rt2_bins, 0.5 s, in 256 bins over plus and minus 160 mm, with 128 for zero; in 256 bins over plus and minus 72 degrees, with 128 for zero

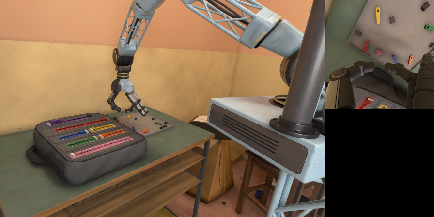R 738 323 805, -2 -3 -100, -59 -81 4, 23, tips 0 -24 158, 30 117 164, 0 22 160, -30 122 160. Base. Camera -306 629 1184, 85 -44 -30, -43 -90 9

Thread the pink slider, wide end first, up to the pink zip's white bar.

0 131 125 101 128 128 124 216 128 128 128 128 131 126 128 128 128 128 128 128 128 128 128
